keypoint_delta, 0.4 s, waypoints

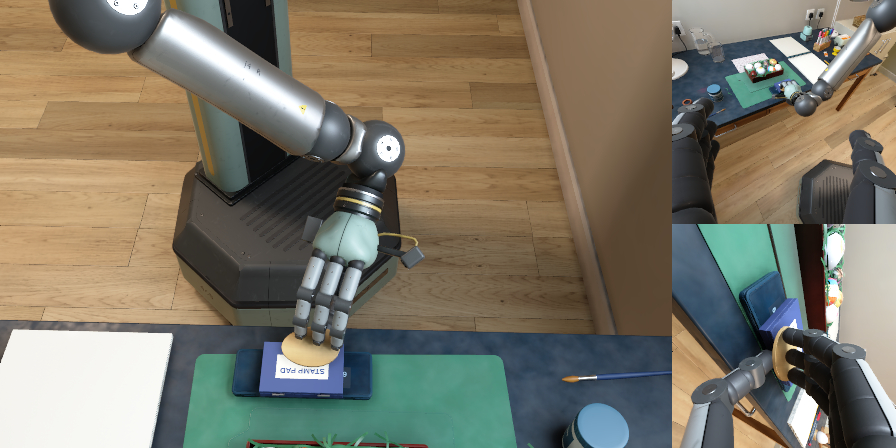R -20 710 380, -28 49 -82, -16 -87 -47, 8, tips 0 -17 144, 23 8 146, 0 9 146, -23 10 146. L 262 362 714, -53 49 -70, -81 -5 58, 126, tips 0 76 145, 23 -74 147, 0 -74 147, -23 -74 147. Camera 1418, 0 79 61, 100 0 0

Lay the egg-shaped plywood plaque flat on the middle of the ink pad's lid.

R493498504511518510509508500t500497500i500507500m500507500r500506500 L500500500
